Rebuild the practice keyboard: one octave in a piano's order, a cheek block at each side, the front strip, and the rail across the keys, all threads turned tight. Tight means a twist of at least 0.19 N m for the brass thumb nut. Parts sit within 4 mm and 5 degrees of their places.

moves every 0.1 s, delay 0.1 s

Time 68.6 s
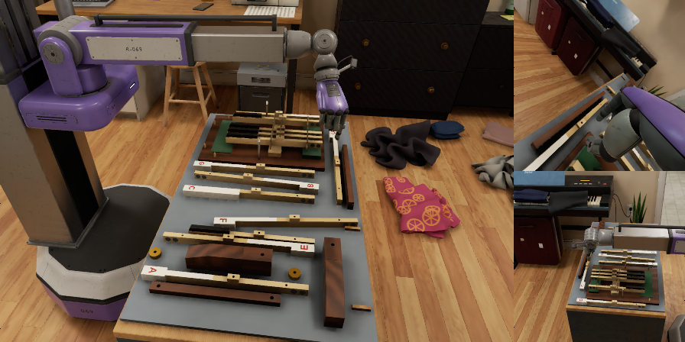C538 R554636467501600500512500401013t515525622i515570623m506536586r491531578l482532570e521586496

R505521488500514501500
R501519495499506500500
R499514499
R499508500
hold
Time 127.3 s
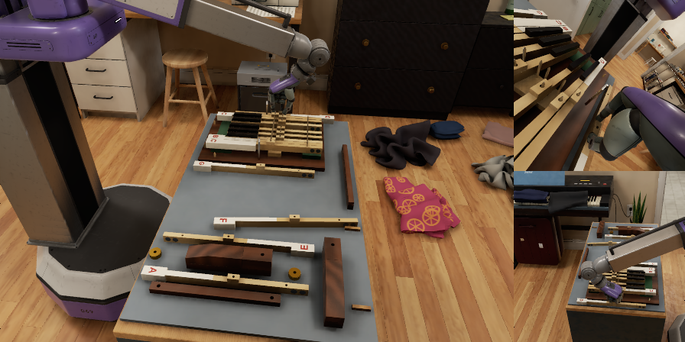C538 R519654532500600500401500512007t515530622i515569623m506536586r491532578l481532570e523595530

Rt502515494i503479495m500498496r500499496l502499496
Rt502518493i503478494m500498496r500499496
Rt502519493i503478494m500498496r500499496l502500496
Rm500498496r500499496l502500496
Rm500499496r500499496l501499496
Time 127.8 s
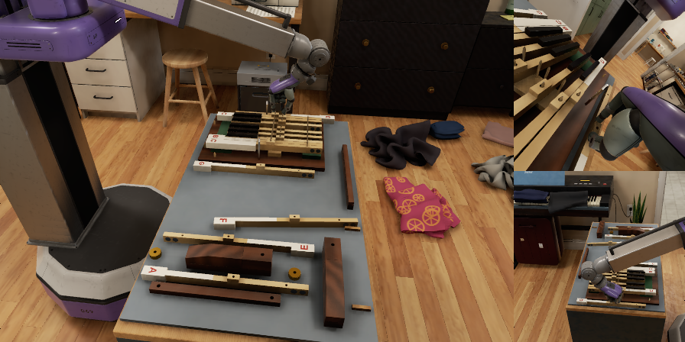C538 R519654532500600500401500512003t515532621i515565623m506534581r492530574l483531565e523595530

Ri504478494m500499496r500499496l501499496
R500498499m500499496r500499496l500499496
R499494499m501499496r500499496
R499487499m501499496r500499496l500500498
R499478500m500500496r500500496
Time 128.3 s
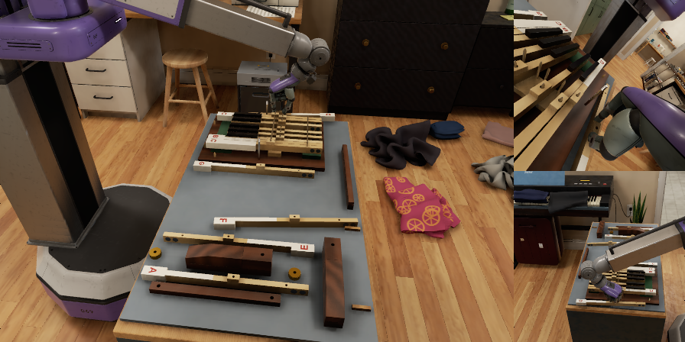C538 R519653532500600500401500512002t515532621i517565623m507532575r492529568l483530559e523594530

R499471500
R499465499t503519493m500500497r500500497l501501499
R498462500500501500500
R497464502500503500500
R495469505500509500500
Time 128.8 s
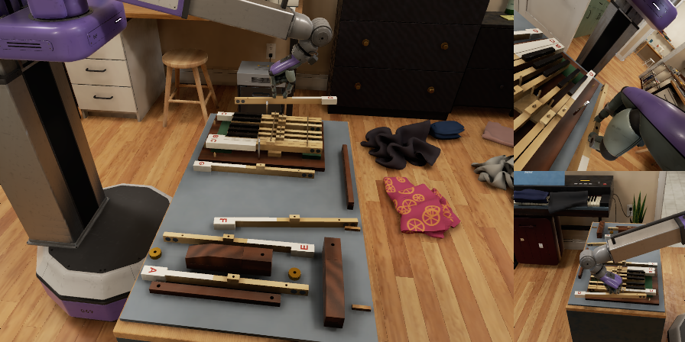C538 R519637533500600500401500513002t514532621i517565623m507532571r492529565l484531557e523581530

R493476509500518499500
R492484514500527499500
R492492518500535499500t504519493m500501499r500500498
R493497519500541499500
R496499517499545498500
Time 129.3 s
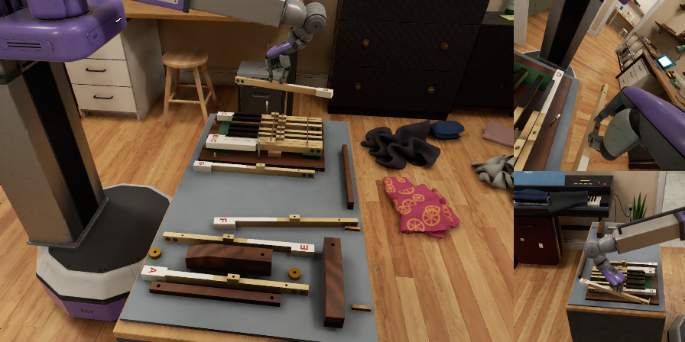C538 R515628540502600498416502554002t515532621i517565623m507532570r492528565l484531556e517571527

R500499514499545498500
R504499509500546499500
R508499504500546499500
R510499498499545499500
R510499493499545499500
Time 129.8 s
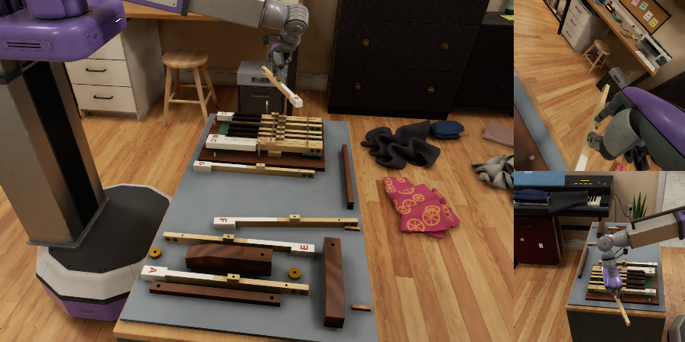C538 R517628545500600495483505598002t516531621i517565623m507533570r492528565l484531556e503570520

R510499487499545499500t504519493i501479494l500500501
R509500481498545499500
R507500475498545500500
R504499471498545500500
R500499467498546500500
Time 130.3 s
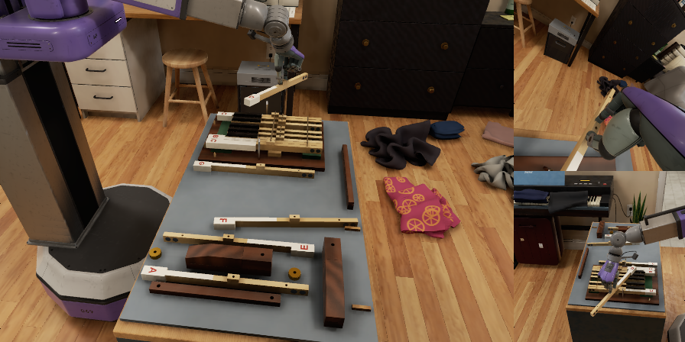C538 R522628536494600494559509580002t519531621i515564622m507533570r492528564l483531556e489569515

R496499464498545500500t500520492i503480494
R492499461499544500500
R488501461499542500500
R486505464499538501500
R487509471499530501500
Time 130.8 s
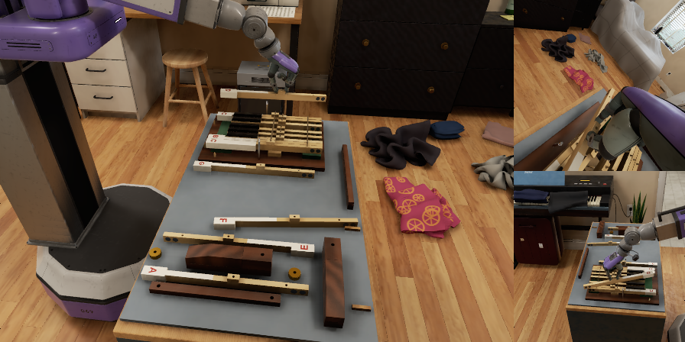C538 R518628518489599500598511515002t518531621i515564622m507533570r492528564l483531557e474568510

R491512480498520500500
R494512489498511500500t500519492
R497511495
R498507498
R499503499
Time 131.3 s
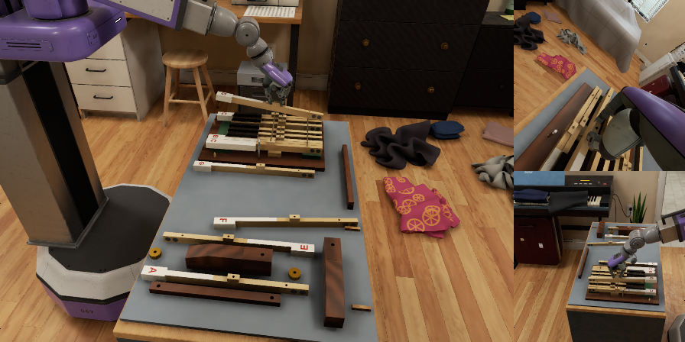C538 R515634511488599502599512489002t517532621i515565622m507533570r492528564l483531557e469572510

R499501499500500500500
hold
hold
R500499499499498499500
R500499498499496499500
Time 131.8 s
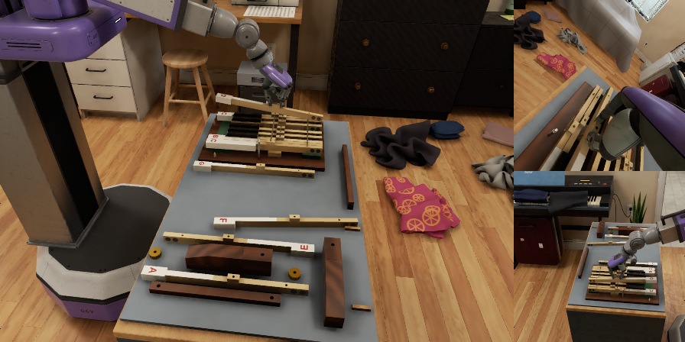C538 R515635511488599502599512489002t517532621i515565622m507533570r492528564l483531557e469573510

R499499498499496499500t500519493i503479494
hold
hold
hold
R499499500501501500500
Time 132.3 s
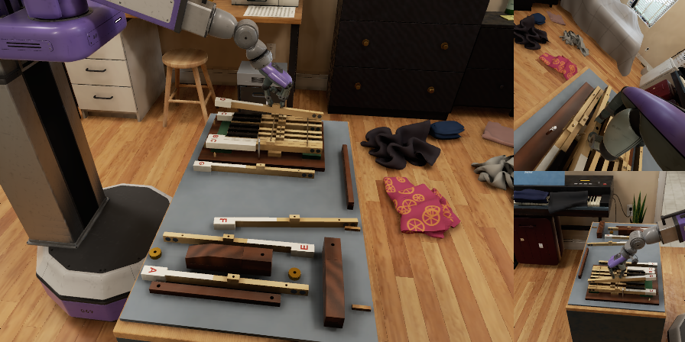C538 R515635510489599500599511493002t515531621i515565622m507533570r492528564l483531557e469573509

R499500501501503501500
R499502500501503501500
R500504500
R500504499
R499504500500500499500
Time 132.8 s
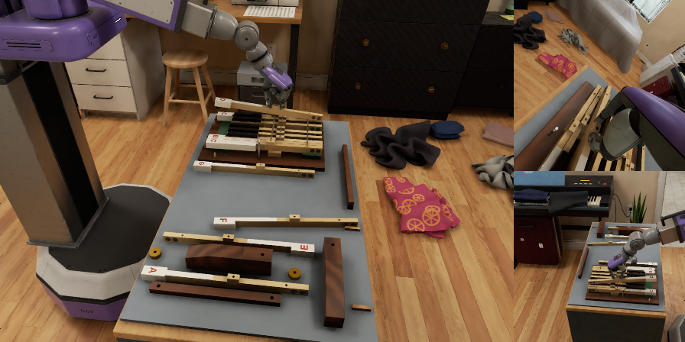C538 R515636511488599501599512490002t515531621i515565622m507533570r492528564l483531557e469574509

R498504500500500498500
R497504500500500496500
R497504500500500495500
R497505500499500495500
R497505500499500494500
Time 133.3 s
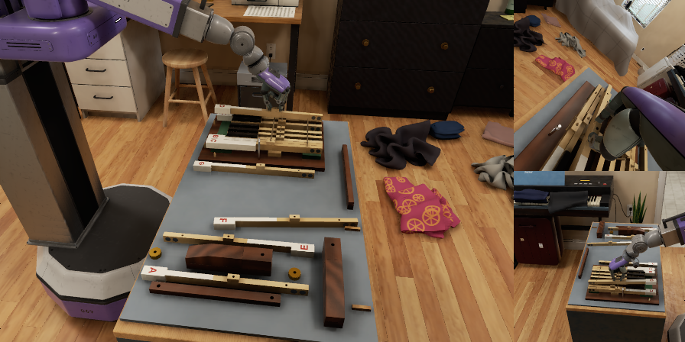C538 R514639511494600501599506490002t515531621i515564622m507533570r492528564l483531557e466577510

R497505499500500494500
R497505499500500496500
R499505499
R500505500
R500506499
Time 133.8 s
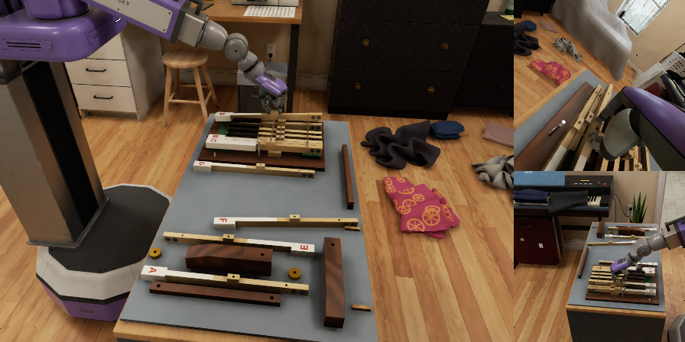C538 R514642511501600500599499490003t515531621i515564622m507533570r492528564l483531557e462581510

R500499499
hold
hold
Rt503521492
hold
